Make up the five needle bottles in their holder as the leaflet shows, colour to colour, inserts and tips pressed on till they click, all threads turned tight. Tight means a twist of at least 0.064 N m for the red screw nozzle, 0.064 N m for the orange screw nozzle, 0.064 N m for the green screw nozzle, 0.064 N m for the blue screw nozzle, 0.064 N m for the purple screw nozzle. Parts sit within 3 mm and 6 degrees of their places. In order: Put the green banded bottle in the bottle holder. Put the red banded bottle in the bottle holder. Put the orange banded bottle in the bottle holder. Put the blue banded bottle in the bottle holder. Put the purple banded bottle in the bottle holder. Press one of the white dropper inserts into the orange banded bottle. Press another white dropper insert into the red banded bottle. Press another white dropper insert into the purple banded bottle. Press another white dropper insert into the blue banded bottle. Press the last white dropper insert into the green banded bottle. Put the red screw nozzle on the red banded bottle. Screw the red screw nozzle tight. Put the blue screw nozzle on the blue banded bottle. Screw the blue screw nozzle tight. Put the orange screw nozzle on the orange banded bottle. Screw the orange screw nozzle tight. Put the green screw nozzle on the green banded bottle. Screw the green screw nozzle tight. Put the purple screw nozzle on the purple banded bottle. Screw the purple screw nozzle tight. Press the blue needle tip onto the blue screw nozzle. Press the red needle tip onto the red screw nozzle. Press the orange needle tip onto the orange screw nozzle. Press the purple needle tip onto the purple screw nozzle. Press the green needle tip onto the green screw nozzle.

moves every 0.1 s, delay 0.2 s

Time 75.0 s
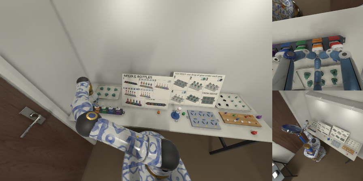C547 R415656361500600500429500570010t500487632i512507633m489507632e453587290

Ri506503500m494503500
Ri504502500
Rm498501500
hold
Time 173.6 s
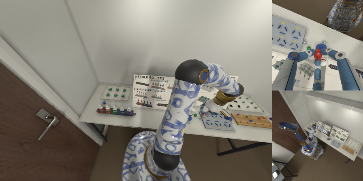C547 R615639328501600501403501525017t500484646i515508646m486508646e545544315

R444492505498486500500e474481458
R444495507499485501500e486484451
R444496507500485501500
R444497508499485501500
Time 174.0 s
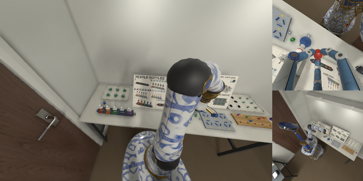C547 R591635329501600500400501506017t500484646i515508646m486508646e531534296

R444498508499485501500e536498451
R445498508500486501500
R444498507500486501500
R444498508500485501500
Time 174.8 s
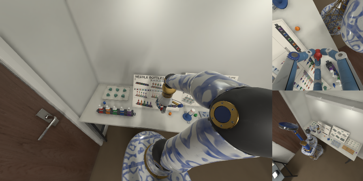C547 R542634337501600500409501459017t500484646i515508646m486508646e542530267

R444499508500481501500
R444499509500481502500
R444500509500480502500
R445499509500480502500
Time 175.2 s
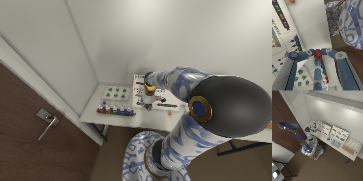C547 R517634341501600500424501435017t500484646i515508646m486508646e535529273

R444499509500481502500
R444500509500481501500
R444501509500482501500
R444502510500483502500e462510512
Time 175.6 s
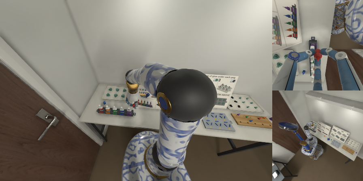C547 R493633345501600500447500415017t500484646i515508646m486508646e521530280

R444503510500483502500e461513512
R444505511500484501500e462515513
R445507512500485501500e464518515
R445508512500485502500e466520516
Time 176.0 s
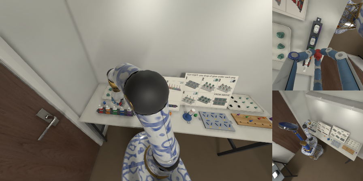C547 R468634349501600500471500404017t500484646i515508646m486508646e505535285

R445508513500486502500e467523517
R447509513500486502500e468525517
R451510511500487502500
R458511510500489501500
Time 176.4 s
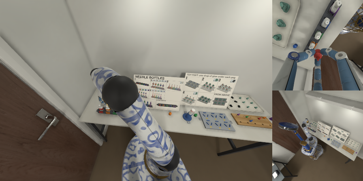C547 R444636355501600500493500400017t500484646i515508646m486508646e489544293

R469512508500492501500
R479512505500494502500
R490507503
R497502501
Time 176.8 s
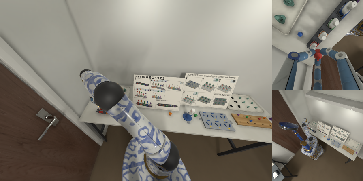C547 R428641359501600499508499400017t500484646i515508646m486508646e478555300

hold
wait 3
R500500501
R499500501
hold
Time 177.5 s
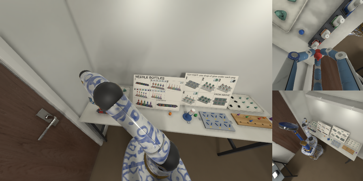C547 R426642359500600500510500400017t500484646i515508646m486508646e476557301

hold
hold
R496507502
R493515504501500500500
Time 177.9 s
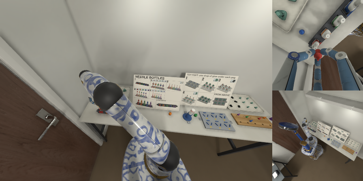C547 R426642359500600500510500400017t500484646i515508646m486508646e476557301

R495519504
R498517501
R500512500
R500508499
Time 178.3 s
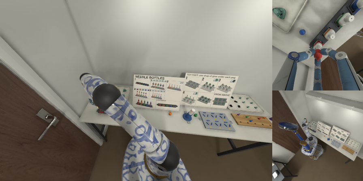C547 R424649361500600500510500400017t500484646i515508646m486508646e474560303

R500506499
R500507500500504500500
R501506500500524499500i491497496m505497498e493505495
R501505500500545499500e490506491
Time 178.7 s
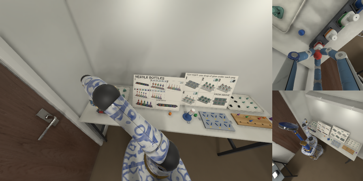C547 R424651361500600501509501400017t500484646i516507646m487508645e473561303

R500500500500553499500e490505490
R501500500500555499500
R500501500500556499500
R501500500500556499500e491506490
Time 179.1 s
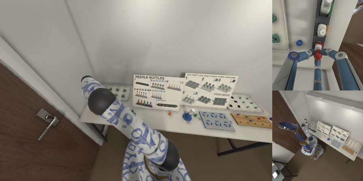C547 R424653361500600500445500416017t500484646i514508646m485508646e470564300

R501501500500555499500
R500501500501555499500
R500501500501555500500i493496497m507496497e491508491
R500501500500555500500
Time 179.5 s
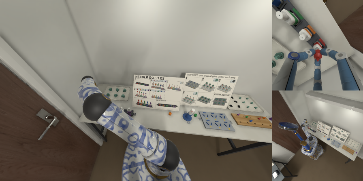C547 R424653361500600500400500498017t500484646i514508645m485508646e465567295

R500500500500556499500
R500501500500556499500e490510492
R500501500500555500500
R500501501500555500500
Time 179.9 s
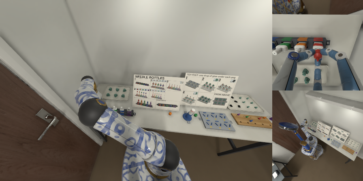C547 R424653360500600500426500567017t500484646i515508646m486509646e462569293

R500501501500555499500e492511493
R500501501500555499500
R500501501501556499500
R500501501501556499500e492512494
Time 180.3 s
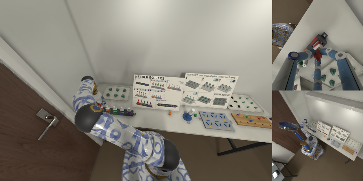C547 R424653360500600500501500600017t500484646i515508646m486509646e459573290

R500501501500555499500
R500501500500555500500e493512496
R501501501500556500500
R500501501500556499500
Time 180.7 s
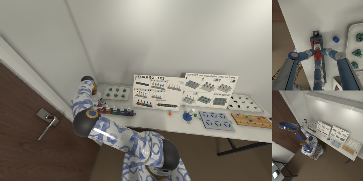C547 R423653360500600500577500564017t500484646i515508646m486509646e456578288

R500502501500555499500e494512497
R501501501501555499500
R501501501500555499500
R501502502500556500500e496511499
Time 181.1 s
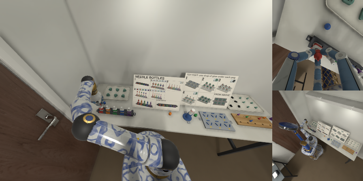C547 R423653361500600500599500484017t500484646i515508646m486509646e453583286

R501501501500556499500
R501501500500551499500t500504499i494497498m505496498
R501502501500531499500t500501499i498499499m502499499
R500501500500511500500t500499500i501500500m499500500
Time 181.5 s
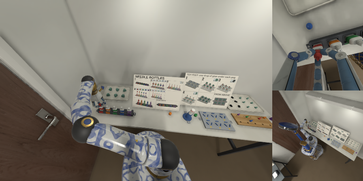C547 R424653361500600500553500415017t500484646i515508646m486509646e452587285

Rt500499500i501501500m499501500
Rt500498500i502501500m498501500
Rt500497500i502501500m498501500
Ri502501500m498501500
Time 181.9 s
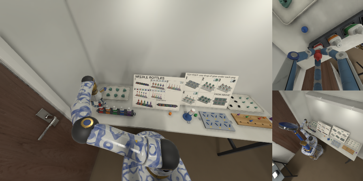C547 R424653361500600500536500407020t500483646i516509646m484510646e451587285

Rt500497500i501501500
hold
Ri501501500m499500500
Rt500499500
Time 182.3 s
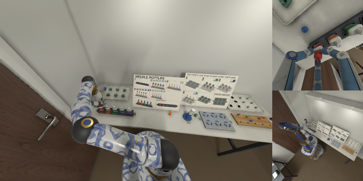C547 R424653361500600500536500407025t500480646i518510646m482511646e451587285

hold
hold
R500500498500476500500e500499498
R499500495500452500500
R499499496500444500500e502492498
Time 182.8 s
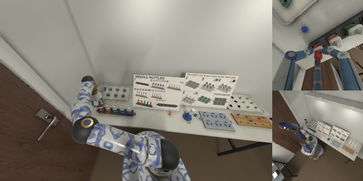C547 R424653361500600500541500409027t500478646i519511646m482511646e451587285

R500499499500444501500e503492501
R500500500499444501500
R500499500500444501500
R500499500500444501500e504490503
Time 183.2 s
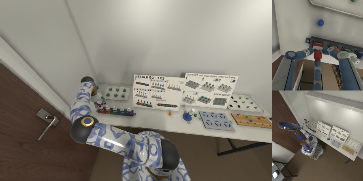C547 R423653360500600500596500471027t500478646i519511646m482511646e452584284

R501499501500444500500
R500499501500444500500
R500499500500444501500e506490504
R500499499500445501500
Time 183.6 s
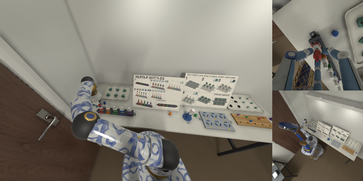C547 R423654360501600500577499563027t500478646i519511646m482511646e455579287

R500500500500445501500e505492505
R500499500499444501500
R500499500499444500500
R501499500500444500500e507491507
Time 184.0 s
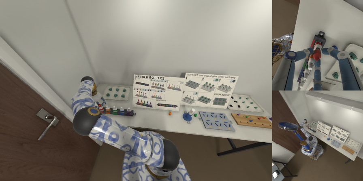C547 R423653360500600500513500599027t500478646i519511646m482511646e457575288

R500499500500444501500
R500499500500444501500
R500499501500445501500e506493507
R500500500499445500500
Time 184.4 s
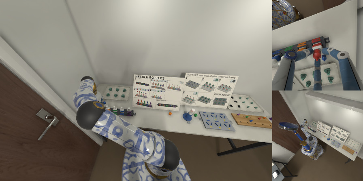C547 R423653360500600501433499574027t500478646i519511646m482511646e461571291

R500500499500444500500
R501499500500444501500
R500498500499444501500e508494508
R500499500500444501500
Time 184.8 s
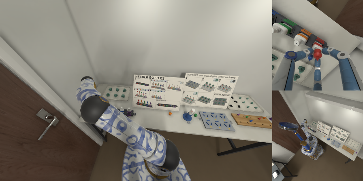C547 R423653360500600501400500497027t500478646i519511646m482511646e464567295

R500500500500444501500
R501499500500445501500
R500499500500445501500e508495508
R500499500500444501500
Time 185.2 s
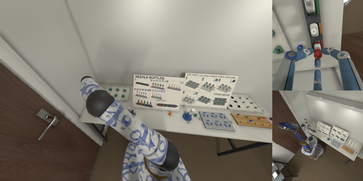C547 R424653360500600500446500416027t500478646i519511646m482511646e470563300

R500499500500444501500
R501499500500444501500e508497508
R501499500500448501500t500502500i499499500m502499500e510497511
R500500500500468500500t500504500i497498500m504498500
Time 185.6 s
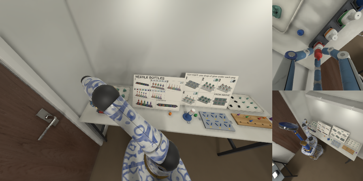C547 R424653360500600500519500402027t500478646i519511646m482511646e473562303

hold
Rt500504500i497498500m504498500
Rt500504500i497498500m504498500
Rt500502500i501500500m499500500
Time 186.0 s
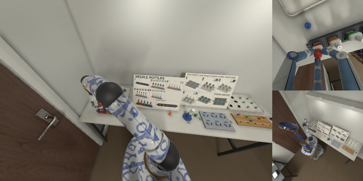C547 R424653360500600500556500417021t500482646i517510646m485509646e475561306

Rt500502499i496498498m504498498
Rt500505497i492496496m508495495
hold
Rt500506497m508495496
Ri492496497
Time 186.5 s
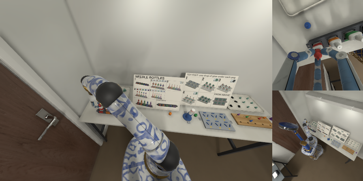C547 R424653360500600500555500417018t500483646i516509646m486508646e475561306

hold
Rt500505498
hold
R500499500500503500500e503499503
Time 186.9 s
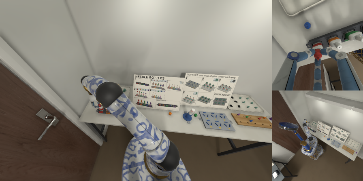C547 R424653360500600500555500416017t500484646i515509646m486508646e475561306

R500500500500523500500e503499504
R500500500500546500500
R500500499500554499500
R500500500500556499500
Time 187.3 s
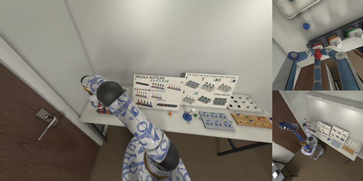C547 R424653360500600500541500409017t500484646i515509646m486508646e476561307

R500500500500556499500
R500500500500556499500e489505489
R500500500500556499500
R500500500500555499500
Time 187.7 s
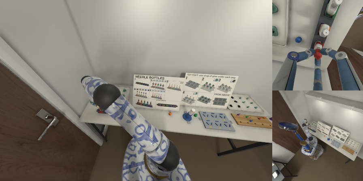C547 R424653360500600500459500409017t500484646i515508646m486508646e473562303

R500501500500555499500
R500501500500556499500e489507489
R500500499500556499500
R500501499500555499500
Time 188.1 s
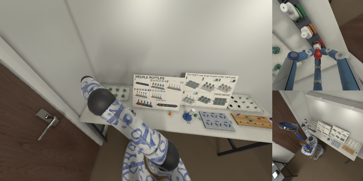C547 R424653360500600500404500472017t500484646i515508646m486508646e469564299

R500501500500556499500
R500500500501556499500e490508490
R500501500501555499500
R500501500500556499500
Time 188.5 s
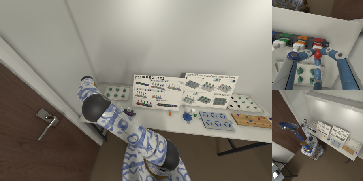C547 R423653360500600500417500555017t500484646i515508646m486508646e465567295

R500501500500556500500e491510492
R500501500501555500500m506495497
R500501500500556499500
R501501500500556499500
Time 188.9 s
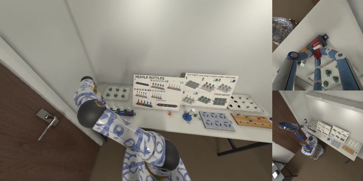C547 R423653360500600500498500600017t500484646i515508646m486508646e460572290

R501501500500555499500e492511492
R500501500500556499500
R500501500500556499500
R500501500501556499500e493511494
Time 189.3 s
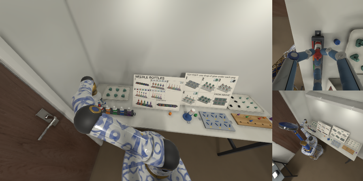C547 R424653360500600500567500574017t500484646i515508646m486508646e457575289

R500501500501556499500
R500502500500555500500e494511495
R501502500500555500500
R501501500500556499500e493515495
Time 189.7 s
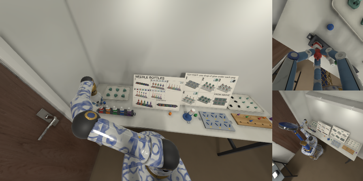C547 R423653360500600500600500496017t500484646i515508646m486508646e455579286

R500501500500556499500i492498496
R500502500500552499500t500504498i494498497m505497497e495512497
R501501500500532499500t500501499i498499499m502499499
Rt500499500i501500500m499500500
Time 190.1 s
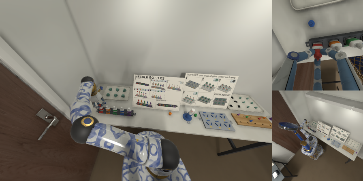C547 R423653359500600500562500422017t500484646i515508646m486508646e452585284

R500501501500501500500t500499500i501500500m499501500
Rt500498500i502501500m498501500
Rt500497500i502501500m498501500
Ri502501500m498501500
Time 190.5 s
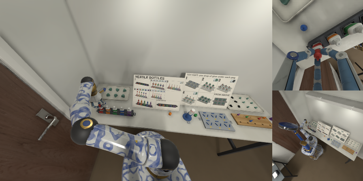C547 R423654360500600500538500407020t500482646i516509646m485508646e451587284

Rm498501500
Rt500499500m498501500
Ri501501500
Rt500499501i501501501
hold
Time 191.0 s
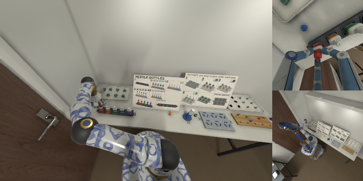C547 R423654360500600500538500408026t500479646i518510646m482510646e451587284

hold
R500500500500476500500
R501500500500452501500e503492502
R501499500500445501500
R500499500500444501500
R500500500500444500500e504492503
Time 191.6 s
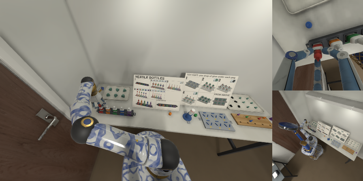C547 R423654360500600500568500427028t500478647i519511647m481510646e452585284

R500499500500444500500
R500499499499444500500
R501499500499444501500e505491504
R500500500500444501500
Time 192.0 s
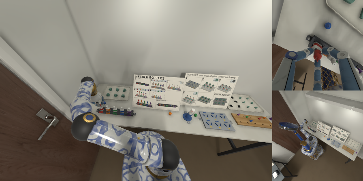C547 R423654360500600500600500505028t500478647i519511647m481510646e454581286

R500500500500444501500
R501499500500444501500
R500499501500444501500e506491506
R500499500500444500500
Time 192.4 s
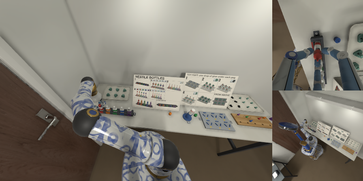C547 R424654360500600500561500580028t500478647i519511647m481510646e457576288

R500500500499444500500
R500499500499444501500e508492508
R500499500500444501500
R500499499500444501500
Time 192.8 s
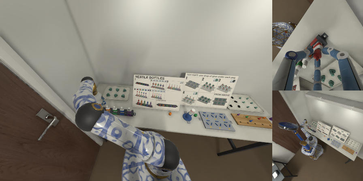C547 R424654360500600500478500598028t500478647i519511647m481510646e460572291

R500499500500445501500e507493508
R500500501500444500500
R500500500500444500500
R501499500499444501500
